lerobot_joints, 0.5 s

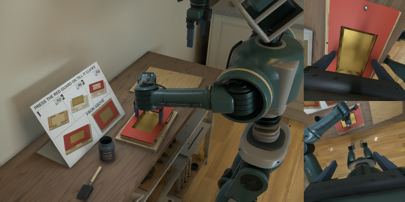R joints 134 13 -84 96 -45 99 -91, 288 18 500, 0 0 -100, 0 -100 0, 110. L joints 78 13 -104 75 83 -71 -20, 485 35 60, -1 0 -100, -99 -10 1, 110. Torso joints 480. Base. Camera -108 1074 999, 40 -71 -58, -87 -49 0
{"right_j1.pos": 133.7, "right_j2.pos": 12.5, "right_j3.pos": -84.1, "right_j4.pos": 96.1, "right_j5.pos": -45.4, "right_j6.pos": 98.6, "right_j7.pos": -90.6, "right_grip.pos": 100, "left_j1.pos": 78.4, "left_j2.pos": 13.2, "left_j3.pos": -104.4, "left_j4.pos": 75.3, "left_j5.pos": 83.4, "left_j6.pos": -71.3, "left_j7.pos": -19.6, "left_grip.pos": 100, "t1.pos": 480.5, "forward.pos": 0.0, "left.pos": 0.0, "turn_left.pos": 0.0}

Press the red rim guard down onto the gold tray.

{"right_j1.pos": 133.6, "right_j2.pos": 12.5, "right_j3.pos": -84.1, "right_j4.pos": 96.1, "right_j5.pos": -45.4, "right_j6.pos": 98.6, "right_j7.pos": -90.6, "right_grip.pos": 100, "left_j1.pos": 77.5, "left_j2.pos": 12.9, "left_j3.pos": -104.7, "left_j4.pos": 74.4, "left_j5.pos": 82.8, "left_j6.pos": -70.7, "left_j7.pos": -19.8, "left_grip.pos": 100, "t1.pos": 480.5, "forward.pos": 0.0, "left.pos": -0.1, "turn_left.pos": 0.0}
